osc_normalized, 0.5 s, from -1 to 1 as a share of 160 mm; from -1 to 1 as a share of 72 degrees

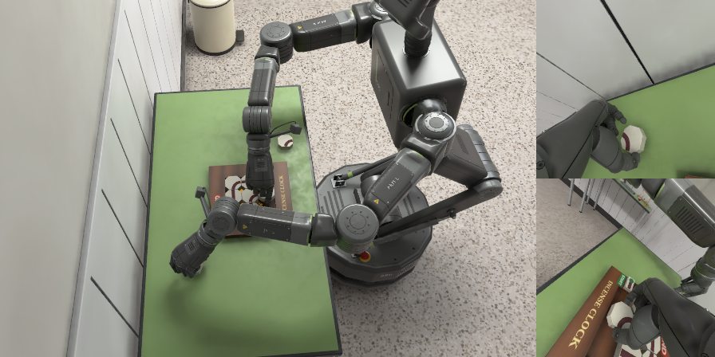R 475 193 847, 0 0 -100, 8 100 0, 27, tips 15 17 124, 16 73 125, 6 45 63, -10 42 56, -22 42 51. L 702 373 831, 0 0 -100, -94 -34 0, 37, tips 15 -11 124, 15 -83 126, 6 -43 74, -10 -40 66, -22 -39 60. Camera 589 907 2027, -9 -54 -84, -99 16 1

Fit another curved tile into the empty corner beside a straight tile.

[-0.001, -0.004, -0.072, 0.000, 0.000, 0.000, 0.75, 0.000, 0.000, 0.000, 0.000, 0.000, 0.000, 0.000, 0.000, 0.000, 0.000, 0.000, 0.000, 0.000, 0.000, 0.000, 0.000, 0.000, -0.048, -0.003, 0.001, -0.003, 0.68, -0.001, -0.029, 0.000, 0.000, 0.050, 0.000, 0.000, 0.000, 0.000, 0.000, 0.000, 0.000, 0.000, 0.000, 0.000]
